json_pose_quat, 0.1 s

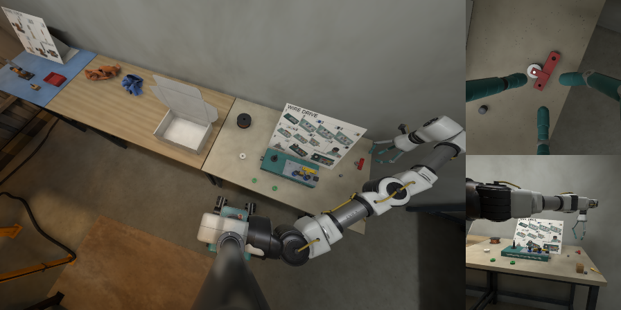R 570 -720 131, 0 -1 -100, -38 -92 1, 44, tips 0 -29 200, 25 14 199, -24 14 200. Base. Camera 95 0 954, 35 8 -93, 21 -98 -1
{"arm": {"position": [0.570, -0.720, 0.131], "rotation": [0.003, 0.981, -0.196, 0.001], "gripper": 0.044, "thumb": [0.000, -0.029, 0.200], "index": [0.025, 0.014, 0.199], "middle": [-0.024, 0.014, 0.200]}, "base": [0.000, 0.000, 0.000]}

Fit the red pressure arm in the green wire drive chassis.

{"arm": {"position": [0.568, -0.720, 0.121], "rotation": [0.001, 0.888, -0.459, 0.003], "gripper": 0.048, "thumb": [0.000, -0.030, 0.200], "index": [0.027, 0.015, 0.199], "middle": [-0.026, 0.015, 0.200]}}
